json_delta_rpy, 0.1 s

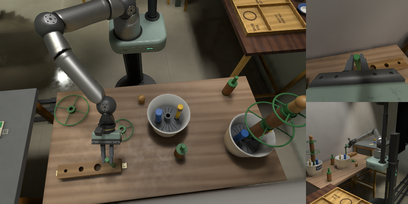R 740 -112 192, 82 -9 -56, -11 -99 0, 18. Camera 891 48 980, -45 6 -89, 10 99 1

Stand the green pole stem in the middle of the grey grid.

{"arm": {"position": {"x": -0.9, "y": 1.2, "z": 14.4}, "grip": 0.00}}
